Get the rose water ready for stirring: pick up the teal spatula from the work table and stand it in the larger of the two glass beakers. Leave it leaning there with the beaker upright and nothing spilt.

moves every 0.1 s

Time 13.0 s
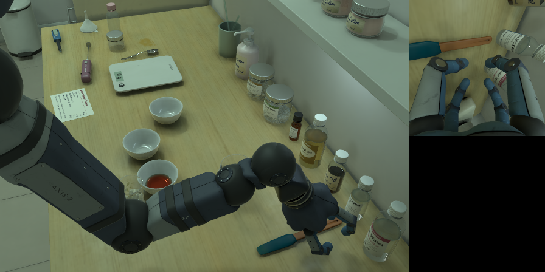C542 R563666369555583508579451463048t500468647i532500647m500532647r468500647e469643356

R503507509498500513500
R506506513498500518500
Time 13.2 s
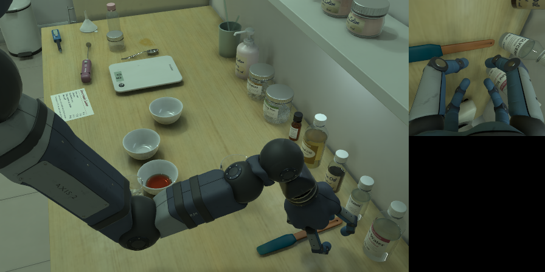C542 R564668371547588507583458463048t500468647i532500647m500532647r468500647e474641356

R505507515498500520500
R505507515497500521500
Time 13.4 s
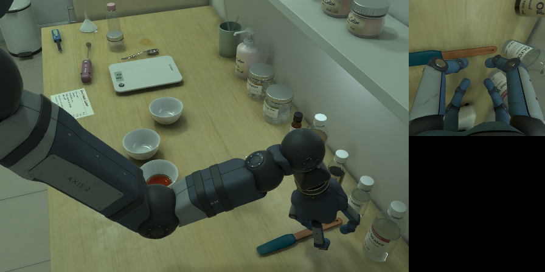C542 R565670374534594506588470464048t500468647i532500647m500532647r468500647e482635359

R505507514497500521500
R505507513497500518500
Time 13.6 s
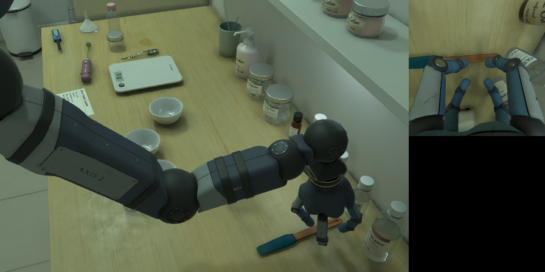C542 R565672377519598504592484464048t500468647i532500647m500532647r468500647e491628362

R504507510497500515500
R502508507498500511500
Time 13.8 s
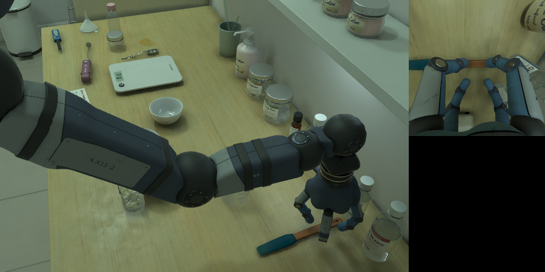C542 R566673380507600501593494464048t500468647i532500647m500532647r468500647e497621364

R501508505498500507500
R499511503499500504500
